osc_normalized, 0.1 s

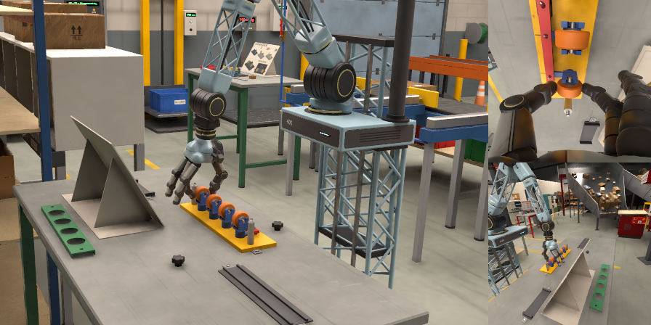R 553 51 73, 1 -10 -99, 100 2 0, 42, tips 0 -34 175, 30 95 176, 0 31 178, -30 95 176. Base. Camera 1297 1668 645, -47 -85 -26, -88 47 3

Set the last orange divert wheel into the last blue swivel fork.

[-0.001, -0.001, 0.072, 0.000, 0.000, 0.000, 0.35, 0.000, -0.026, 0.003, 0.000, 0.035, -0.019, 0.000, 0.025, 0.000, 0.000, 0.035, -0.016, 0.000, 0.000, 0.000]
